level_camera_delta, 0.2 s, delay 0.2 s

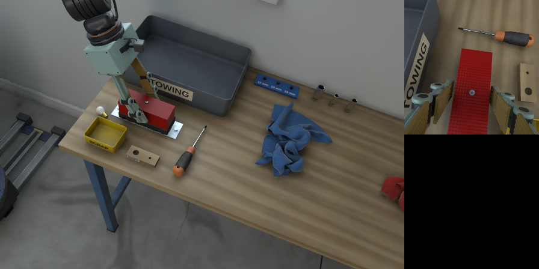R -74 758 622, 39 91 -15, -35 0 -94, 72. Camera 825, 10 81 57, 99 -12 0

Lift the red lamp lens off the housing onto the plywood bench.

R501503500500500500500
